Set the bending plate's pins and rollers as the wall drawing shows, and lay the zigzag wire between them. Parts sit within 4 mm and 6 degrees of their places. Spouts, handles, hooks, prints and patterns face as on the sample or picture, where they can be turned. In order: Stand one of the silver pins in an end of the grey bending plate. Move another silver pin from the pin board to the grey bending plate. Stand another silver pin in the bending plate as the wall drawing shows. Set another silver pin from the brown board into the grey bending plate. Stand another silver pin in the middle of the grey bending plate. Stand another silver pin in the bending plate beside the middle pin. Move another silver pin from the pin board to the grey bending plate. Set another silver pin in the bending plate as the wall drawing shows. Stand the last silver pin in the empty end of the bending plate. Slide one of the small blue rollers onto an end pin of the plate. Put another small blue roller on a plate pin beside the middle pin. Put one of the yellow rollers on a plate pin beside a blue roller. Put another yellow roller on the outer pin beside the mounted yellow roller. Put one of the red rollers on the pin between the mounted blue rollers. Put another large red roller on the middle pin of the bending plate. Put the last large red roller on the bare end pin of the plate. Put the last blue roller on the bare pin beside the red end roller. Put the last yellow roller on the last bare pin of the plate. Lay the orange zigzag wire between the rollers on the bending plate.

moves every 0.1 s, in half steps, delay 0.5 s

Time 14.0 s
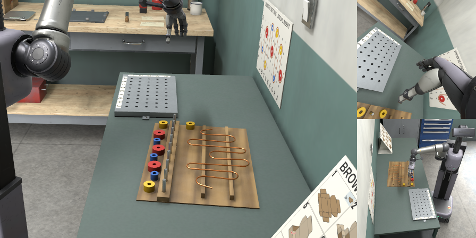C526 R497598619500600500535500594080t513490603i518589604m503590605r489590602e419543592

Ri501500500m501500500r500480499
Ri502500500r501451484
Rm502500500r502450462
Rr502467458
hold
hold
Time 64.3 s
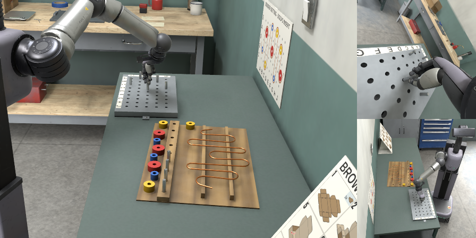C526 R475653660500600500459500591002t512531604i520546605m505546605r492535550e430571612

R498502502
R498506502
R498508500
R498510500
R498510500
R498510500
R498510500
R498510498
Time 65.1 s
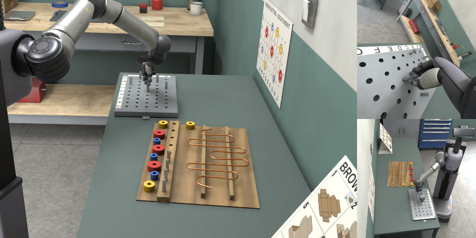C526 R475655661500600500459500591002t512531604i520546605m505546605r492535550e430572612

R496510498
R496510500
R498508500
R498504500
hold
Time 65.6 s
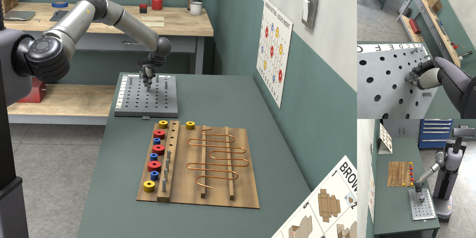C526 R475657661500600500459500591002t512531604i520546605m505546605r492535550e431574613

hold
hold
hold
R498500500t501502500i499499500m500499500
R498502500t500499500i500499500m500499500
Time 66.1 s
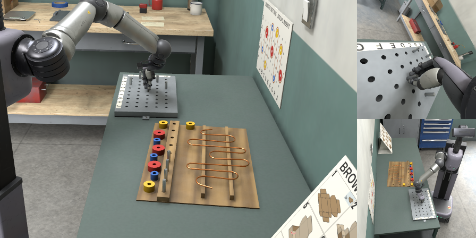C526 R475659660500600500459500591002t512531604i520546605m505546605r492535550e432575613

Rt500499500i500501500m500502500
Rt500497500i500503500m500504500
R498496500t500497500i500505500m500505500
R498492500t500492500i501510500m500510500r500500501
R498478498i500509500m500509500r500499503
R496460498r500499504
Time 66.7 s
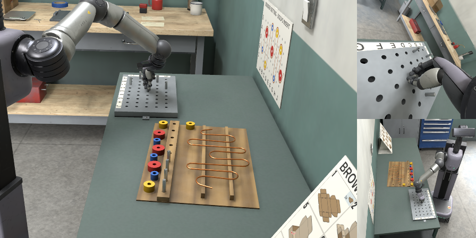C526 R475659661500600500459500591003t512530605i520547606m505545606r492535550e432575613

R500444484t501498500
R503438456r500500502
R510446421
R515462389500502500500r500500501
R518478367
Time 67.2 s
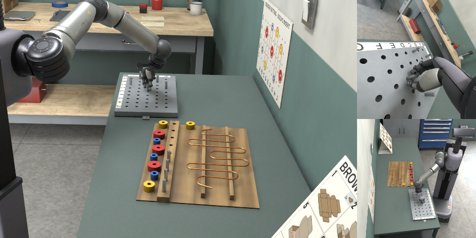C526 R475659661500600500459500591019t512523605i521555606m505555605r492534552e431575613

R519490357500502500500
R520496353500502500500
R520498353500504500500
R520500353
R520498353498504502500
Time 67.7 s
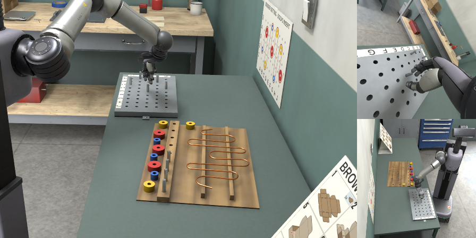C526 R477648650500600500460500591024t513521605i520558606m505558605r492534555e430566609

R520498353
R520498353
R518500353500502500500
R520500353500504500500
R520498355
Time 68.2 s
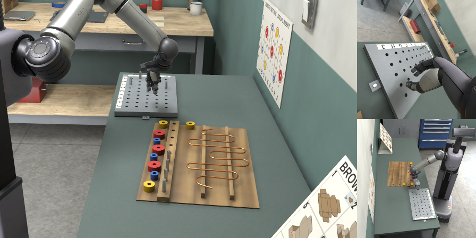C526 R482647621501600501462499592024t513521605i520558606m505558605r492534555e436558602

R520498353498504500500
R520498353
R520500353498504500500
R520500355
R522500356
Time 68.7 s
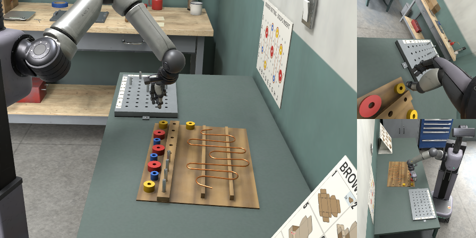C526 R487647591500600501464499593024t513521605i520558606m505558605r492534555e447556593

R519500361500502500500
R517502373500502500500
R513508391
R511512411498502500500
R508518434
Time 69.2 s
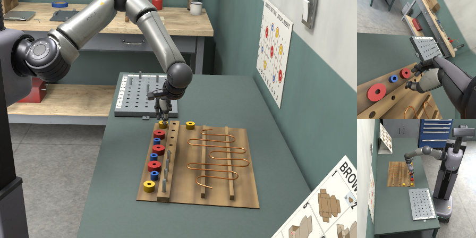C526 R492647561500600500466500594024t513521605i520558606m505558605r492534555e461559580

R505520458
R501516478
R499510492
hold
hold
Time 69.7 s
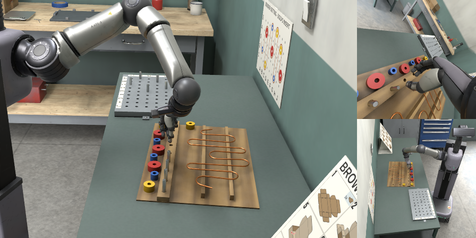C526 R496649536500600501467499594024t513521605i520558606m505558605r492534555e471565565

hold
hold
R500518502t500505500i500494500m500495500
R500536502
R500544502t500505500i500493500m500495500
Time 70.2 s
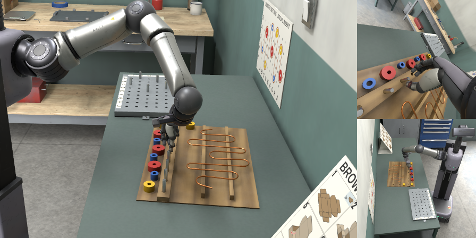C526 R497652530500600500467500595024t513521605i520558606m505558605r492534555e473568561

R500538502t500505500i500493500m500495500
R498524502t500504500i500493500m500495500
Rt500505500i500493500m500495500
Rt500505500i499493499m500494500
Rt500505500m500494500
Rt500503499i499497499m500499499
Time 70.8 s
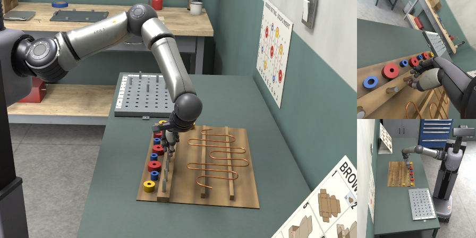C526 R497657531500600500468500595013t513526605i520551606m505552605r492534555e475571560

Rt500507498i499497499m500499498r500500498
R500498500t500507497
R500492502r500500497
R498474502t501505498m500497498
R497454506
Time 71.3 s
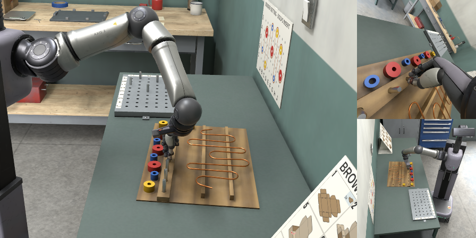C526 R497659531500600500467500595002t513530605i520544606m505546606r492534555e475572559

R498444532t501504499r500501498
R496444564
R496458602
R495474628e455460575
R495486642
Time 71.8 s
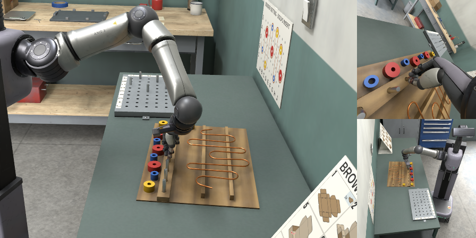C526 R497657531500600500468500595002t513531604i520544606m505548605r492534552e475572559

R494494648
R494496648
R494498650
R494498650
R494498650
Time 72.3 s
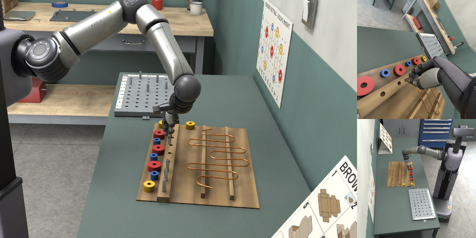C526 R497649547500600500468500595002t513531604i520544606m505547605r492535551e469564571

R494498648
R494498650
R494498650
R494500650
R494498650
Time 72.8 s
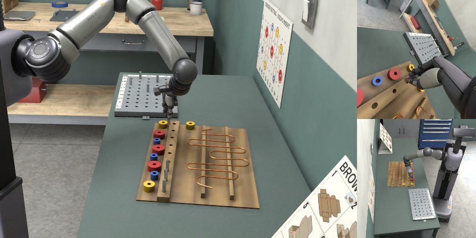C526 R496648578500600499467500595002t513531604i520544606m505547605r492535551e458560586

R494498648
R492498648
R492498646
R494502636
R493506622
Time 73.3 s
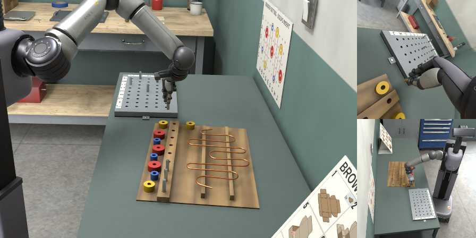C526 R495648608500600499467500595002t513531604i520544606m505547605r492535551e447561597

R494514600t500505498m500498500
R495520578
R496522552
R498522530
R499514512
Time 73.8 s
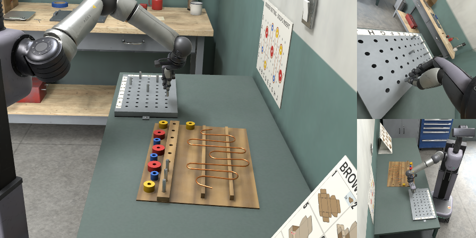C526 R493649638500600499467500595002t513531604i520544606m505547605r492535551e441567605

hold
hold
hold
hold
R498498500
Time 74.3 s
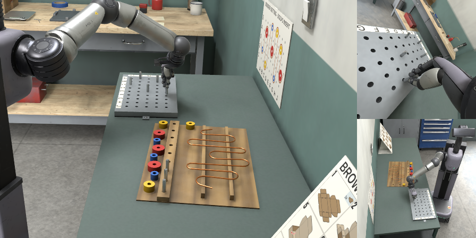C526 R493653651500600500467500595001t513531604i520544606m505548606r492535551e441575609

R496498502
R496500503
R496504503
R496508502
R498510500
R498510498
R498510498t500504499m500496498
R498512498
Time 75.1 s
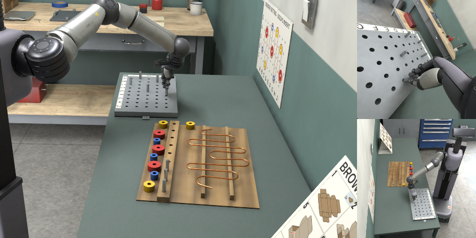C526 R493654652500600500468500595001t513531604i520544606m505548606r492535551e442576609

R498512500
R498512500
R498510500
R498508500
hold
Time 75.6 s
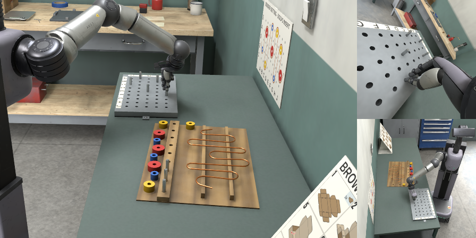C526 R493656652500600500468500595002t513531604i520544606m505547605r492535551e442577609

hold
hold
Rt500504499i500499499m500499499
R498500500t500501500i500499500m500499500
Rt500499500i500501500m500501500
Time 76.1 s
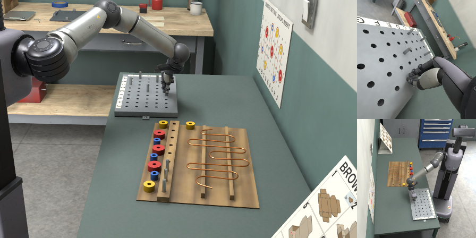C526 R493659652500600500468500595002t513531604i520543606m505547605r492535551e443579610

Rt500498500i500502500m500502500
Rt500497500i500506501m500504500
R496494500t500496500i500506500m500505500
R498486498t500491500i500517499m500509500r500499502
R498470500t500494500i500512499r500499503
R497452494i500509499r500499504
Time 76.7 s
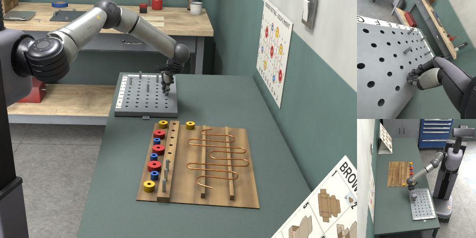C526 R493659652500600500468500595004t513529605i520543606m505547605r492535551e443579610

R497442473
R497442443
R499454409
R500470383500502500500
R500484367
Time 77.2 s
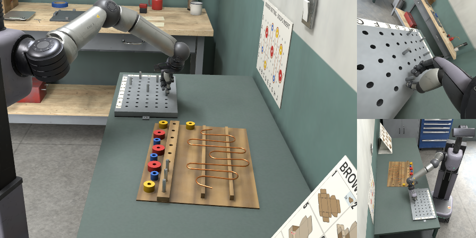C526 R493657652500600500468500595023t512521605i520557605m505557605r492534553e442578609

R498492363500502500500
R499496361500502500500
R497498361r500500501
R499498359498504500500
R499500361
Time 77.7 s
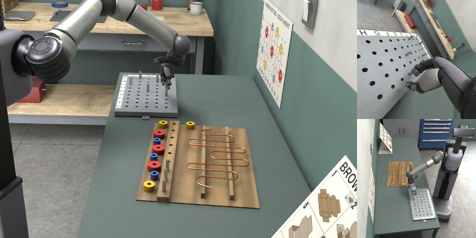C526 R493648637500600500468500595024t513521605i520558605m505558605r492534555e440568606

R499498361498504500500
R499498361
R499498361500502500500
R499500361500502502500
R499500361500504500500
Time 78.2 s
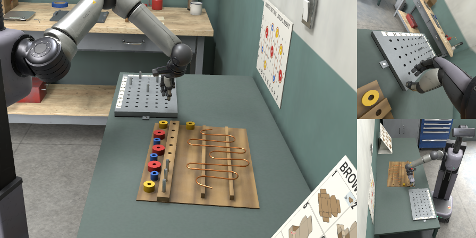C526 R494647609501600501470500595024t513521605i520558605m505558605r492534556e444561599

R499500361
R499498361498504500500
R499498361
R501498361
R501500361500502500500
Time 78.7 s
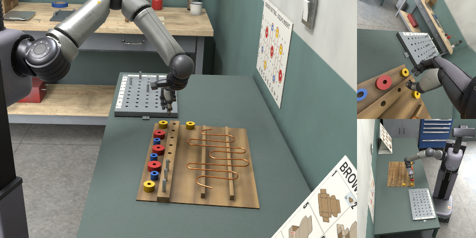C526 R495647580500600501472499596024t513521605i520558605m505558605r492534556e453559590

R500500363500504500500
R498500367
R499502379
R497504391
R499510411
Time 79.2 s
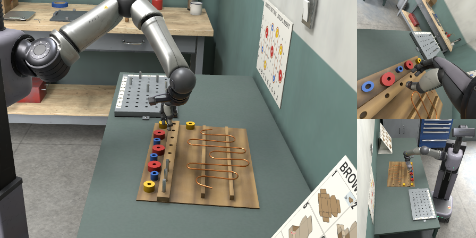C526 R495647552500600500474500596024t513521605i520558605m505558605r492534556e464562578

R498516429
R498520453
R497518473
R497512490
hold
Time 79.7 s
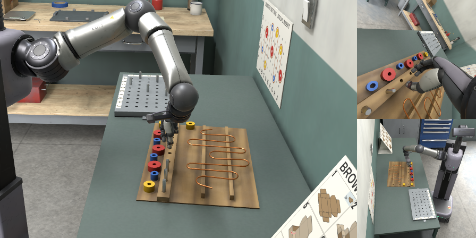C526 R496648526500600501475499597024t513521605i520558605m505558605r492534556e473568562

R500502500
hold
hold
hold
R498498502
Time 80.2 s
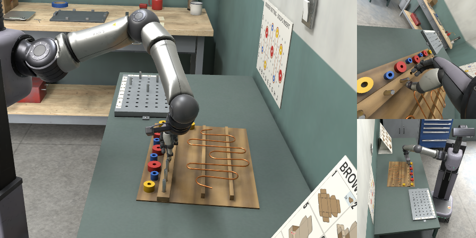C526 R496651518500600500475500597024t513521605i520558605m505558605r492534556e476573554

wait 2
R498518502t500506500i500496500m500495500
R500536504
R500544504i500496500m500495500
R500538504t500505500i500496500m500495500
R498524502t500505500i500496500m500495500
Rt500505500i500495500m500495500
Rt500505500i500495500m500495500
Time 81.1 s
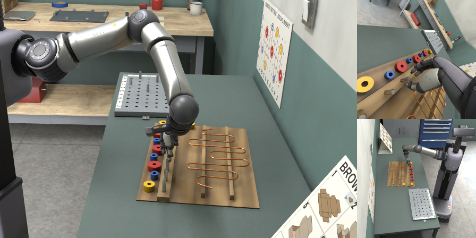C526 R496652518500600500475500597023t513522605i520557605m505557605r492534556e476573554

Rt500505500i500495500m500495500
Rt500500499i500495500m500497500
Rt500505498i500499499m500499499r500500499
R498498502t500507497i499499498m500499498r500500498
R498492502t501509498i499499499m500498499r500500497
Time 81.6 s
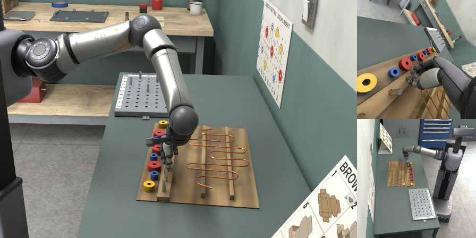C526 R496659518500600500475500597007t513530605i520550605m505549605r492534556e477576552

R498474502t501507498i499497499m500497499
R497454506r500500498
R490444529
R481444558
R470458595500494500500t500505499r500501498
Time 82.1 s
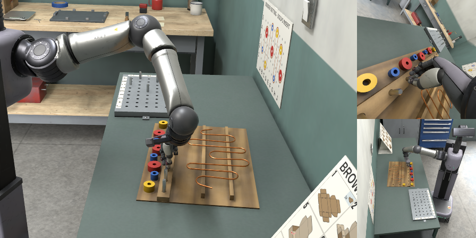C526 R496659518500600500475500597003t513531604i520548605m505546605r492534555e477576552

R461474620500490500500e457448591
R458486634500486500500
R455494640500484502500
R455496640500482502500
R455498640500482502500
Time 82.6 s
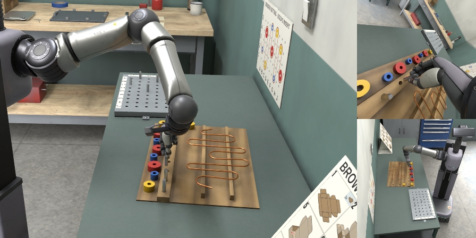C526 R495652522501600500475500597002t513532604i520548605m505546606r492534552e475572557

R455498640500482500500
R455498640500482500500
R455498640500482500500
R455498640502482500500
R455500640502482500500
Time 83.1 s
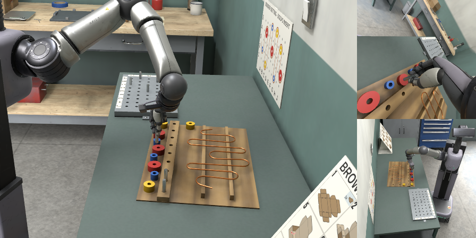C526 R487648548500600500467500594002t513532605i520548605m505546606r492535550e465562577

R453500639502482500500
R455498640500482500500
R455498640500482500500
R455498640500484500500
R455498640502484500500
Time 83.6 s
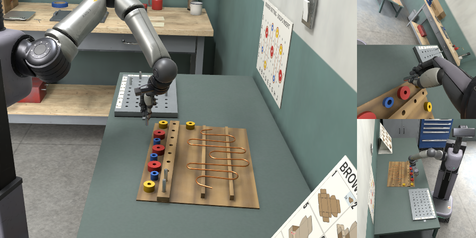C526 R478648576500600499455501589002t513532605i520548605m505546606r492535550e448558594

R455498638502484500500
R455500636502482500500e456504515
R459502626502486500500e475498505
R462506612502488500500e492496499
R469512591e504498498
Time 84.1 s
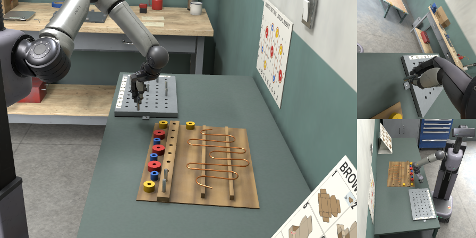C526 R469648605500600499444501583002t513532605i520548605m505546605r492535550e431558604

R475520572e508506503
R484522546
R491522527
R495514511
Rt501506498
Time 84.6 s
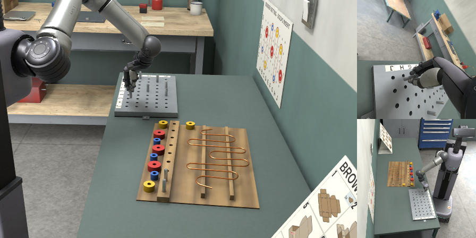C526 R460649632500600500435500576002t513532605i520548605m505546605r492535550e422559607

hold
hold
R498498500500498500500
hold
hold
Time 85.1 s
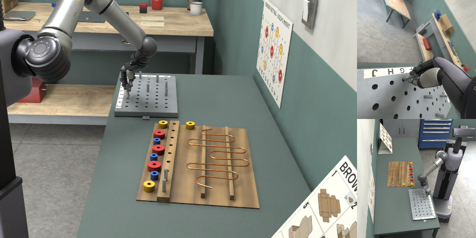C526 R457653642500600500434500575002t513532605i520548605m505546605r492535550e423560608

hold
hold
hold
hold
hold
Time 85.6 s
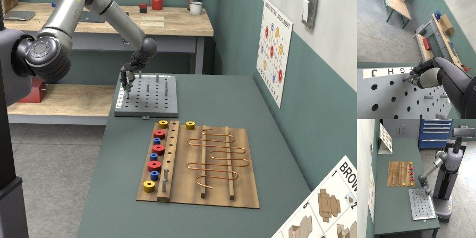C526 R457654642500600500434500575002t513532605i520548605m505546605r492535550e423561608

hold
R498500500
R498502500
R500504500
R500508500
R498510500
R498512500
R498514500
R498514500
R498514500
R498512500
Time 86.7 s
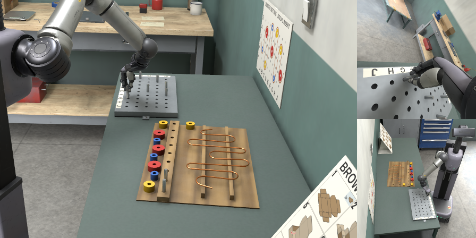C526 R457655642500600500434500575002t513532605i520548605m505546605r492535550e424561608

R498510500
hold
hold
hold
hold
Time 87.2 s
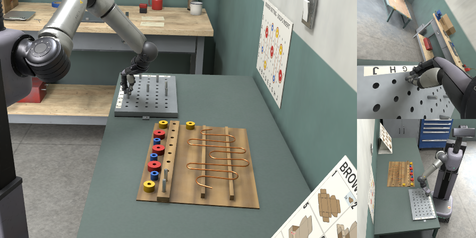C526 R457658642500600500434500575002t513532605i520548605m505546605r492535550e425563609

Rt501503499i500498499m500498499
R498500500t500501500i500499500m500499500
R498502500t500499500i500502500m500502500
Rt500498500i500503500m500503500
R496498500t500496500i500504500m500504500
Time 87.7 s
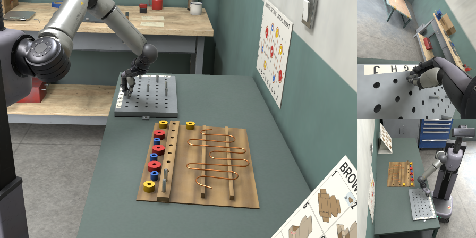C526 R457659642500600500434500575002t513532605i520548605m505546605r492535550e425564610

R496492500t500492500i500507500m500508500r500500501
R498480500t500491500i500507500m500509500r500499503
R498462498r500499504
R502448486
R509440461r500500502
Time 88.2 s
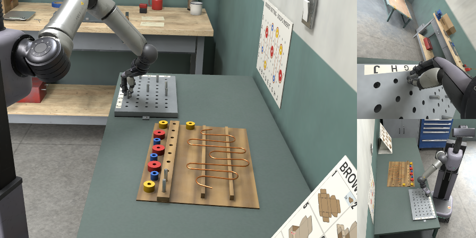C526 R457660642500600500434500575006t513530605i520550605m505548605r492535550e426564610

R517446427500504500500
R525460396500506500500r500500501
R532476373500508500500
R535490363500510500500
R535496359500512500500
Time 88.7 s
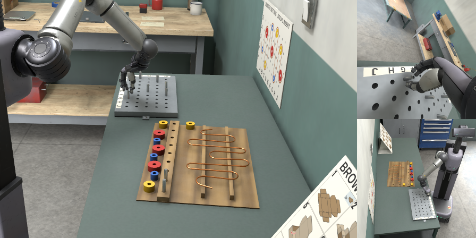C526 R458654641500600500434500575024t513521605i520558605m505558606r492534554e424561608

R533498359498514500500
R533498359498514500500
R533498359498514500500
R533500359498512500500
R533500359500512500500
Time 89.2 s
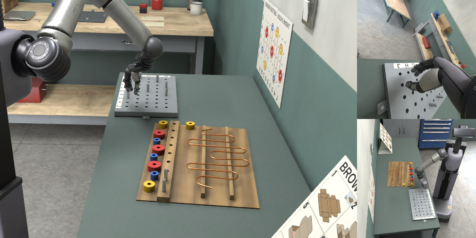C526 R464647619500600501437499578024t513521605i520558605m505558606r492534555e427553602

R533500359500512500500
R535498359498514500500
R535498359498514500500
R535498359498514500500
R533500359498514500500
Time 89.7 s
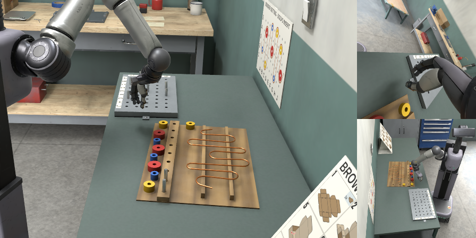C526 R472647590500600501445500584024t513521605i520558605m505558606r492534555e439551594

R535500359498512500500
R535500359498512500500
R535500359498512500500
R533500359500514500500
R533498361500514500500
